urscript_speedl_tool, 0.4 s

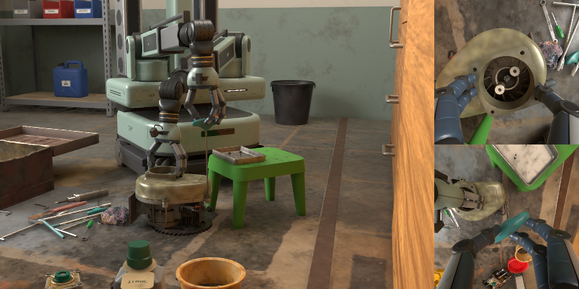R -36 246 1489, 4 100 -2, 96 -4 -27, 23, tips 0 -18 146, 12 36 149, -12 9 147. L -160 419 1567, -8 98 -17, -84 2 54, 88, tips 0 53 145, 12 -54 146, -12 -51 145. Camera 585, 0 21 98, 100 0 0

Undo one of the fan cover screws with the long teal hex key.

speedl(in_tool([0.002, 0.005, 0.000, 0.00, 0.01, -0.21]), a=5) # right
rq_move(238) # right
set_thumb([0.000, 0.000, 0.000]) # right
set_index([0.000, 0.000, 0.000]) # right
set_middle([0.000, 0.000, 0.000]) # right
speedl(in_tool([0.003, 0.002, 0.000, 0.01, 0.01, -0.07]), a=5) # left
rq_move(108) # left
set_thumb([0.000, 0.000, 0.000]) # left
set_index([0.000, 0.000, 0.000]) # left
set_middle([0.000, 0.000, 0.000]) # left
